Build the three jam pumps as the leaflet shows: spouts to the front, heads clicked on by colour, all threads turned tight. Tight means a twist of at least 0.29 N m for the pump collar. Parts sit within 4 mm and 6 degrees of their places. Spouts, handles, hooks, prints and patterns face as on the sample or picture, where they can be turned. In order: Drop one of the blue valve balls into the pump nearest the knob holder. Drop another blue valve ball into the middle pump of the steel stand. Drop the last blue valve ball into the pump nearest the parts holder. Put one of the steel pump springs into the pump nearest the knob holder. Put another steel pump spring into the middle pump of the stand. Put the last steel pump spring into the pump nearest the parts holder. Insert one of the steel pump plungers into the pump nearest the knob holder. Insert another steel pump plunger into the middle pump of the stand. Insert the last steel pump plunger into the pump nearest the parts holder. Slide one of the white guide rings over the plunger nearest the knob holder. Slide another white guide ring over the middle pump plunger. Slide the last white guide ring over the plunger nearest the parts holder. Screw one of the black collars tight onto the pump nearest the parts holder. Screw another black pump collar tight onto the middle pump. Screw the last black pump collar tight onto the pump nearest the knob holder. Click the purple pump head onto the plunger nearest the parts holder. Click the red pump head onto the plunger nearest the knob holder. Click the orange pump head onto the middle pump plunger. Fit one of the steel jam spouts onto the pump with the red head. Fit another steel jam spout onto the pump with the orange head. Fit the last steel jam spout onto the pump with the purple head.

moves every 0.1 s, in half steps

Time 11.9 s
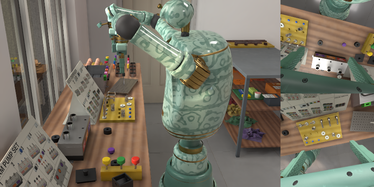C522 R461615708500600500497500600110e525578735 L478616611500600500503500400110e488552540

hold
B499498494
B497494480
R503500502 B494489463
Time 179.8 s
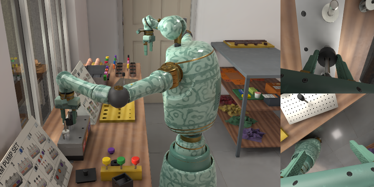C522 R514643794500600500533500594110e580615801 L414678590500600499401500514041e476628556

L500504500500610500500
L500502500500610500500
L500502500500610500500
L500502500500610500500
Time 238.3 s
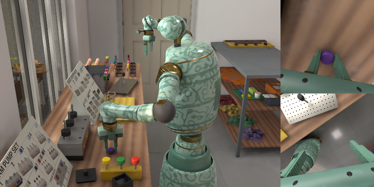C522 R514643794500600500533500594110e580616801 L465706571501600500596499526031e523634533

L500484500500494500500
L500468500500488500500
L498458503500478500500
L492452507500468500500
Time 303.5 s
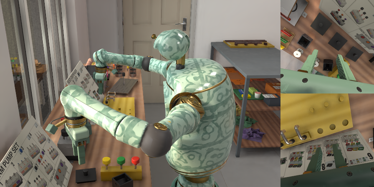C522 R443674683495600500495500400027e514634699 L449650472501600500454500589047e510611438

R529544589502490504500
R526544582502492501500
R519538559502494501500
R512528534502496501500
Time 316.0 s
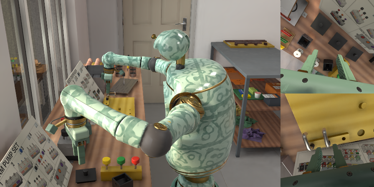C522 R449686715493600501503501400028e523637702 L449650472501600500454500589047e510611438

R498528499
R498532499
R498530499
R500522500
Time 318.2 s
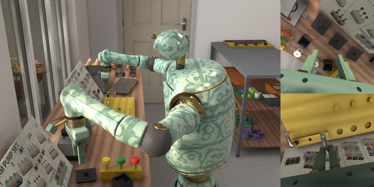C522 R446677696494600501502501400010e519635701 L449650472501600500454500589047e510611438

R486468402500500497500e464488485
R486470402
R487472403500500497500
R487476403
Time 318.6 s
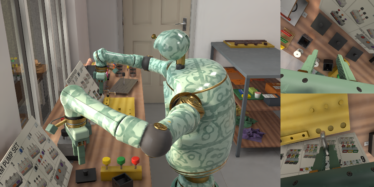C522 R443671677495600501502502400010e510633697 L449650472501600500454500589047e510611438

R487476400498500499500
R487478400
R486480402500500497500
R487484400
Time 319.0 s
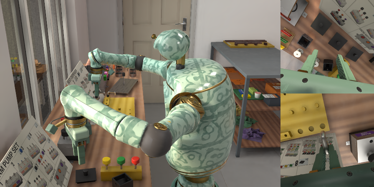C522 R439666652497600501502501400010e498630689 L449650472501600500454500589047e510611438

R487486400500500497500
R487490400
R487492400498500499500
R487496400
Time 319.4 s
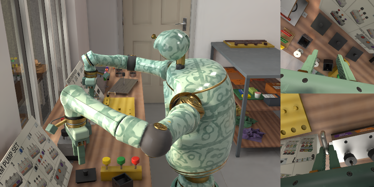C522 R436664632498600501502501400010e486627677 L449650472501600500454500589047e510611438

R485500399498500499500
R485504399
R486512402
R488520406498500499500
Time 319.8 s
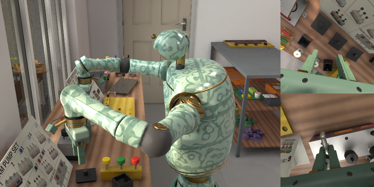C522 R431665607499600501502501400010e476626661 L449650472501600500454500589047e510611438

R489526414
R491524438
R496518462
R499508484
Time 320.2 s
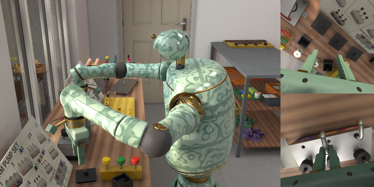C522 R429670593500600501502501400010e472628649 L449650472501600500454500589047e510611438

R500502497500500500500
hold
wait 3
R502498501
hold
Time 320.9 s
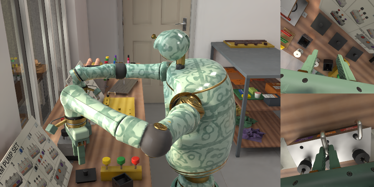C522 R429670593500600501502501400010e472629648 L449650472501600500454500589047e510611438

R502498501
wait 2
R502510501
R502522501
R500526500
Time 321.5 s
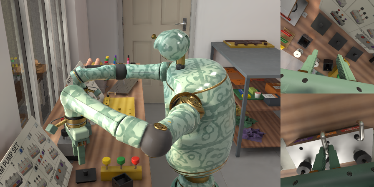C522 R429673593500600501502501400010e472630649 L449650472501600500454500589047e510611438

R500526500
R502526501
R502524501
R502526501
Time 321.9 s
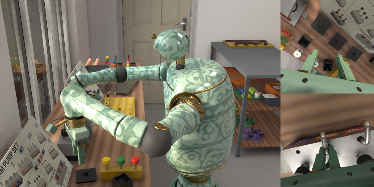C522 R429678593500600501502501400010e472634649 L449650472501600500454500589047e510611438

R500526500
R500524500
R502528501
R500530500
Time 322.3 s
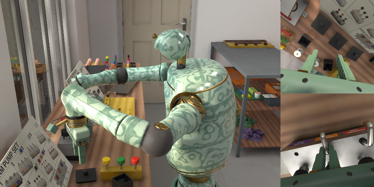C522 R429680593499600501502501400010e473636649 L450650472500600500454500589047e510611438

hold
R500518500
R502508501
R502506501
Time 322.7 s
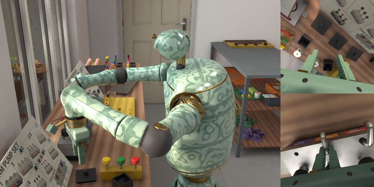C522 R429680593500600501502501400010e473636649 L449651472501600500454500589047e510611438

hold
hold
hold
R500506500501500498518
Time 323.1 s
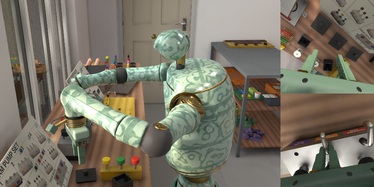C522 R429680593500600501502501400010e473636649 L449650472501600500454500589047e510611438

hold
hold
hold
R502494501
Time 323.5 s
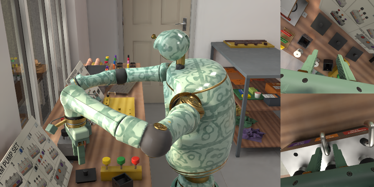C522 R429681593501600501502501400028e473636648 L449650472501600500454500589047e510611438

R502482501
R502466501
R503458510
R503458522
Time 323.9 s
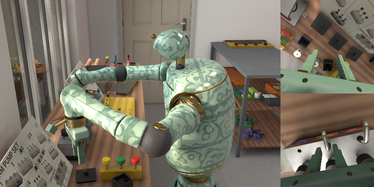C522 R429675594500600501502501400028e472632649 L449650472501600500454500589047e510611438

R507466555499500502500e514490548
R512476584
R515486601
R516490606500500500500
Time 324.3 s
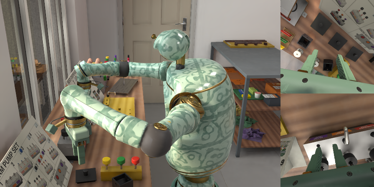C522 R431670607499600500502500400028e477630663 L449650472501600500454500589047e510611438

R516494609
R516496609502500501500
R515500611
R516502609499500502500
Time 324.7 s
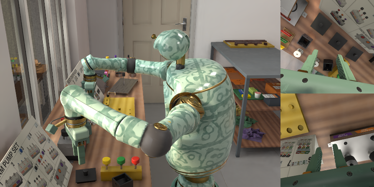C522 R435669634498600501502501400028e488631680 L449650472501600500454500589047e510611438

R514504608
R514504608502500501500
R514506608502500501500
R516508606
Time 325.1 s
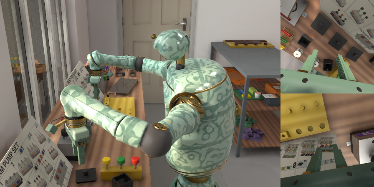C522 R438670658497600500502500400028e501632692 L449650472501600500454500589047e510611438

R514510608500500503500
R514512608
R514514608
R516514606502500501500
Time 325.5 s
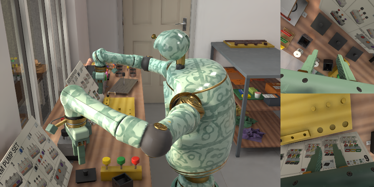C522 R442672679496600500502500400028e512634698 L449650472501600500454500589047e510611438

R516518606
R516520606500500503500
R514524605
R514528605502500504500
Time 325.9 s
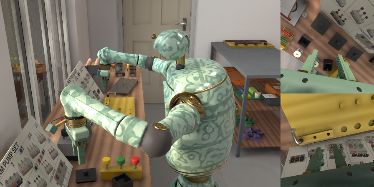C522 R446677706495600500502500400028e519635701 L449650472501600500454500589047e510611438

R512532601
R512534594
R509530569
R506520542
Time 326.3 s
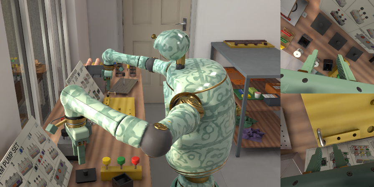C522 R449684726494600500502500400028e519637701 L449650472501600500454500589047e510611438

R501510518
hold
hold
hold
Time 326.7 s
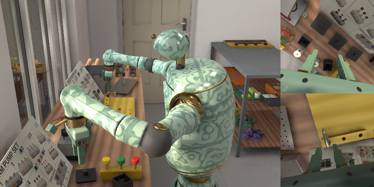C522 R449685728494600500502501400028e518637701 L449650472501600500454500589047e510611438

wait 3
R501498498
hold
hold
R500508500499496502500
R498516499500490503500
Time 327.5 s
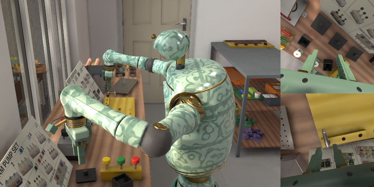C522 R449686728493600500504500400028e519637701 L449650472501600500454500589047e510611438

R498526499
R498532499500498500500
R500532500
R499524502
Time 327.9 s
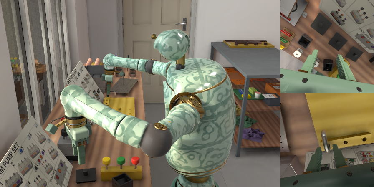C522 R448693728493600500507501400028e518640700 L449650472501600500454500589047e510611438

R500512500
hold
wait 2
R500498500500500500472
hold
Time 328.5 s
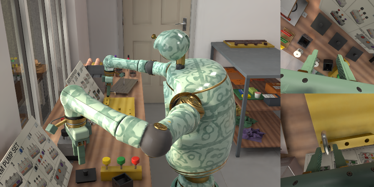C522 R448694728493600500507501400028e518641700 L449650472501600500454500589047e510611438

hold
hold
hold
hold
hold
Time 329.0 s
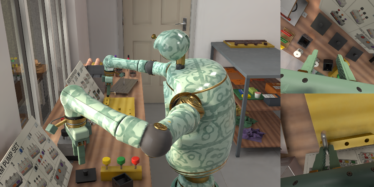C522 R448694728493600500507501400010e518641700 L449650472501600500454500589047e510611438

hold
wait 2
R503484500
R503468500
R505456496
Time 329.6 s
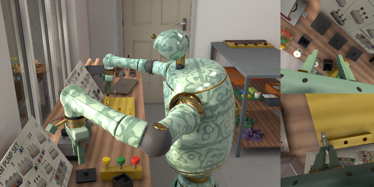C522 R448691728493600500507501400010e519639700 L449650472501600500454500589047e510611438

R504450488
R497446463
R491448438500500497500
R488454419
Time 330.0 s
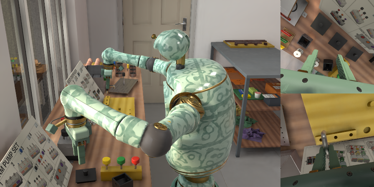C522 R447680720493600501507501400010e520636701 L449650472501600500454500589047e510611438

R485460406500502497500
R486466402
R484472401
R484476398497500498500
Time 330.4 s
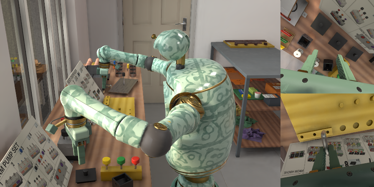C522 R444672699494600501506502400010e517635700 L449650472501600500454500589047e510611438

R484478398498502496500
R484480398
R485484396
R485486396500502497500
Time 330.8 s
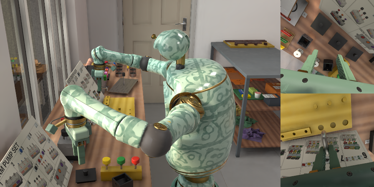C522 R440668677496600501505501400010e508633696 L449650472501600500454500589047e510611438

R485488399
R484490398
R484492398498500499500
R485494399
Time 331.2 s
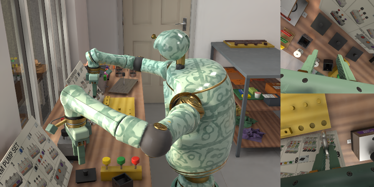C522 R435666654497600501504501400010e497631688 L449650472501600500454500589047e510611438

R485498399500502497500
R485502399
R484504398498502499500
R484510401
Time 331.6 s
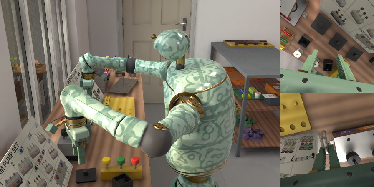C522 R432667634499600501503501400010e485630676 L449650472501600500454500589047e510611438

R486514412
R490514433500500500500
R494510458
R499506482
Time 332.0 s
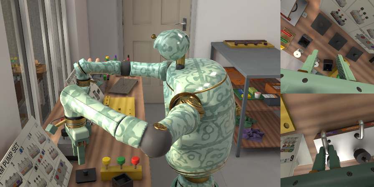C522 R429670617500600501502501400010e478631665 L449650472501600500454500589047e510611438

R501502496
hold
hold
R502510501
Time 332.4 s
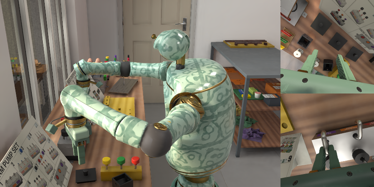C522 R428670616499600501502501400010e478631665 L449650472501600500454500589047e510611438

R502520501
R502526501
R500528500
R500526500
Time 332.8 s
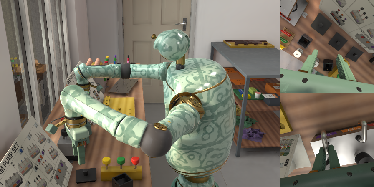C522 R428676616499600501502501400010e479635665 L449650472501600500454500589047e510611438

R503524500
R502524501
R500526500498500499500
R500524500
